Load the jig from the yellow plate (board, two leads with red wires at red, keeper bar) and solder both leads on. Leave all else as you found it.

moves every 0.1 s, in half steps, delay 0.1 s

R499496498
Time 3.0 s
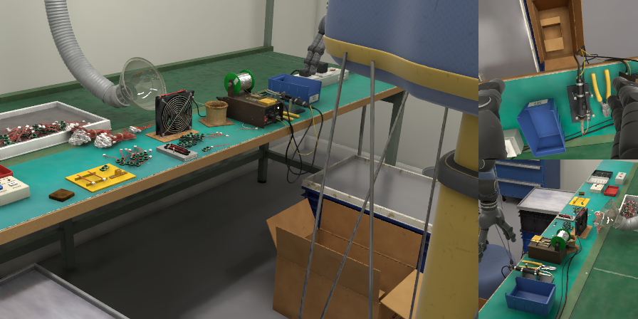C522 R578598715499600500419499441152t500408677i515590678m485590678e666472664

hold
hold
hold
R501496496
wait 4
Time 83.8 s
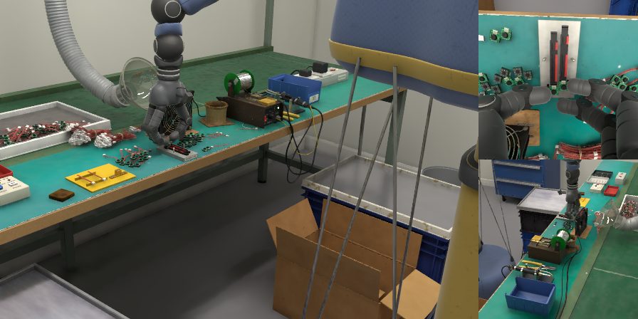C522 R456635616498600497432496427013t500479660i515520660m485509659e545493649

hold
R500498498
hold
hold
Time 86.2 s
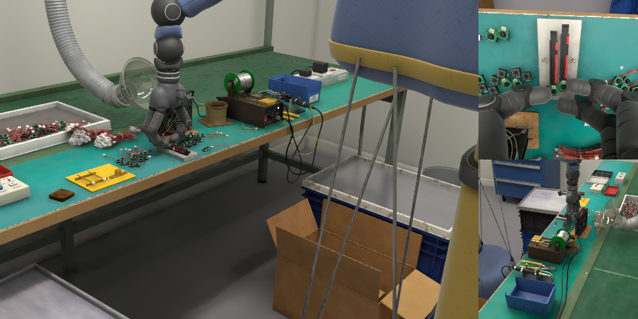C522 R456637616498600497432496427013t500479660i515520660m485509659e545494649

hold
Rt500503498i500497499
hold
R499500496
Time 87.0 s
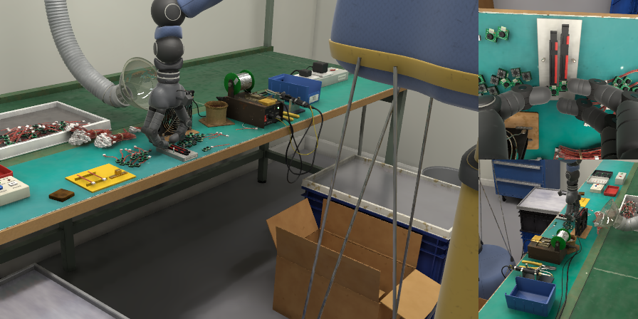C522 R456637616498600497432496427013t500479659i515521661m485509659e545494649

hold
hold
hold
hold
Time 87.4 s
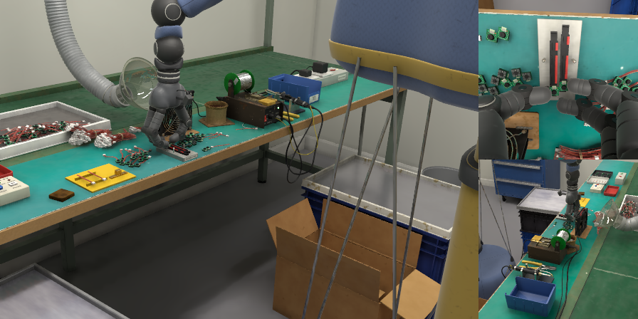C522 R456637616498600497432496427012t500479659i515521661m485509659e545494649

hold
R500498498
R500500498
hold
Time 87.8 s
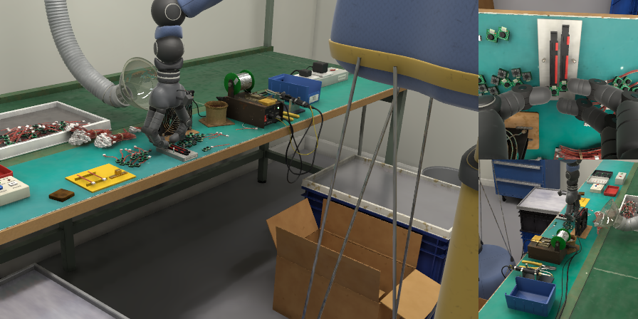C522 R456637616498600497432496427012t500479659i515521661m485509659e545494649

R500496498
hold
hold
R502498498
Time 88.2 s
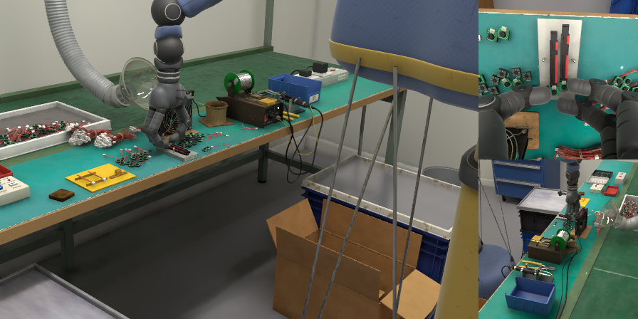C522 R456637616498600497432496427012t500479659i515521661m485509659e545494649

hold
hold
hold
Rt500502499i500497499
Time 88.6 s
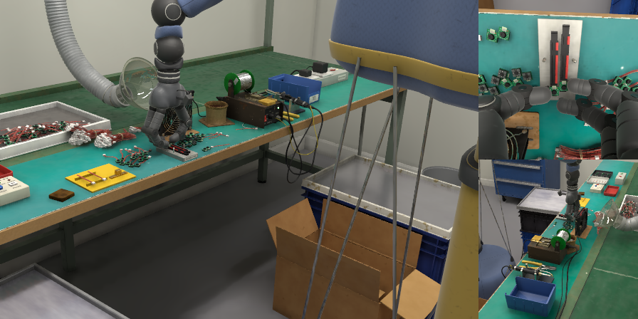C522 R456637616498600497432496427012t500479659i515521661m485509659e545494649

Rt500501500i500499500
Rt500499500i500501500m500501500
Rt500497500i500503500m500503500
Rt500496500i500504500m500504500
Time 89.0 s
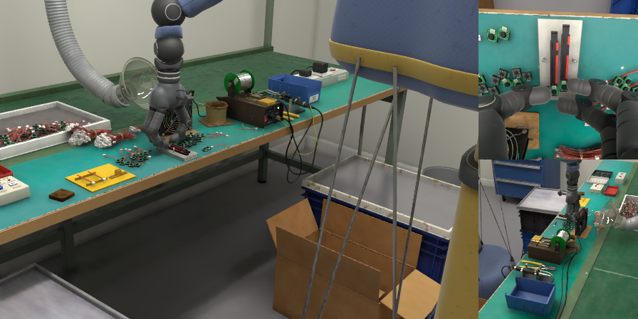C522 R456637616498600497432496427013t500479659i515521661m485509659e545494649

Rt500496500i500504500m500512501
Rt500498500i500500499m500511501
Rt500500499
Rm500504500
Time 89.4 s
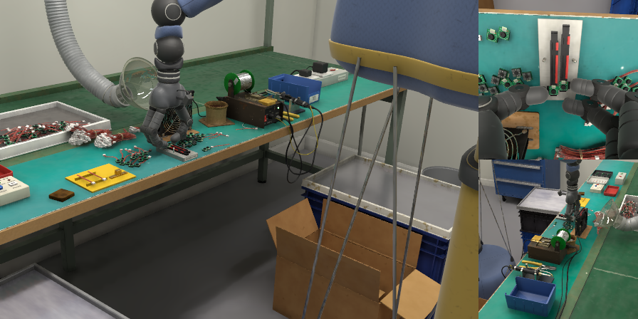C522 R456637616498600497432496427023t500475659i515525661m485517660e545494649

Ri500499500
hold
hold
hold
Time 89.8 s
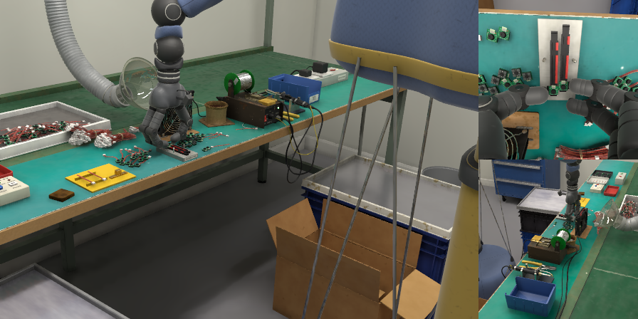C522 R456637616498600497432496427024t500476658i515523660m485523660e545494649

hold
hold
hold
R499492496
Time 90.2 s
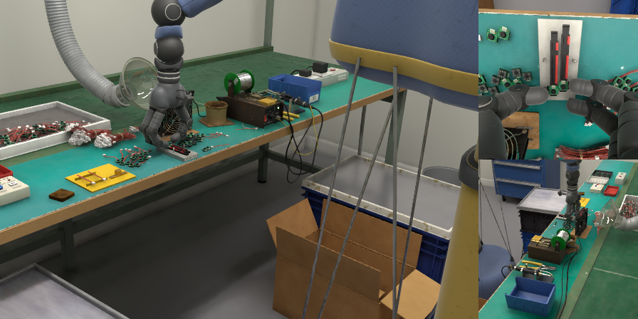C522 R456637616498600497432496427024t500476658i515523660m485523660e545494649

R499486496t500504500i500496500m500496500
R494478489t500505500i500495500m500495500
R486474478i500495500m500495500
R469474456502498500500t500503500i500496500m500496500
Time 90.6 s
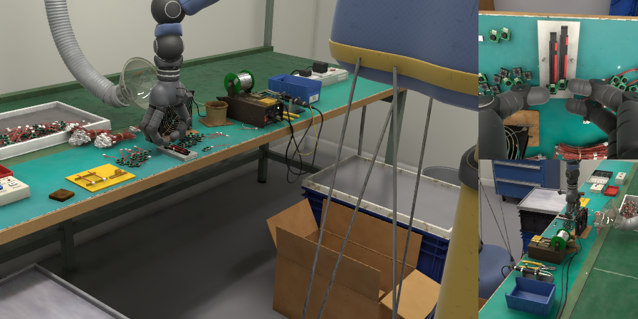C522 R455635615498600497432496427018t500479658i515520660m485520660e545493649

R455478436t500498500i500499500m500499500
R445486420t500500499i500498499m500498499e437504449
R440494414502498500500t500502500i500499500m500499500e432508440
R437496411t500501500i500499500m500499500e424510431
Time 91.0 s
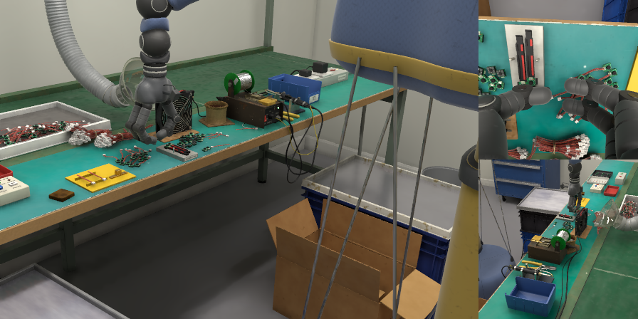C522 R447631604498600497432497426014t500479658i515517660m485517660e536492642

R437496409504498499500t500502500i500498500m500498500
R439496410i500499500m500499500
R439498408t500502499i500498499m500499499
R442502414502500500500t500501500i500501500m500501500
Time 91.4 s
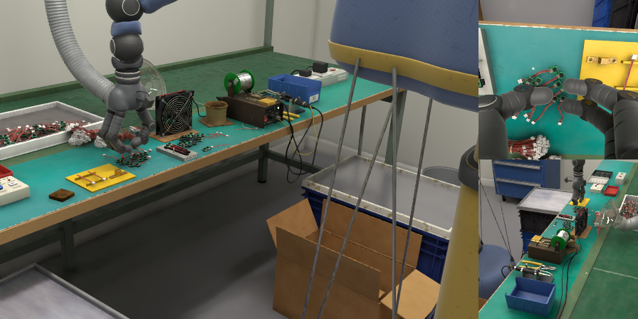C522 R433630585498600499433498425010t500482658i515515660m485515660e521494628

R444504418e440514416
R453510431502498502500t500500501m500501501
R461512443502498502500
R476514461
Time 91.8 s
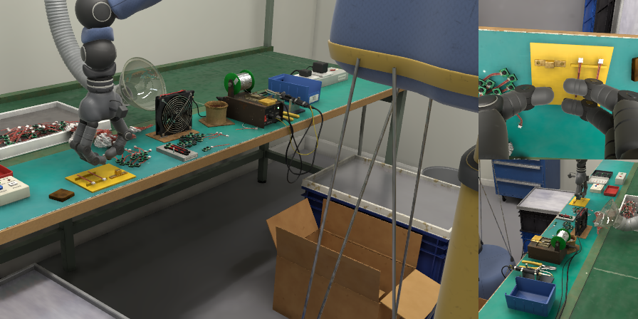C522 R422632568499600500434499425010t500483658i515516660m485516660e509497611

R484508476
R494504489
hold
hold
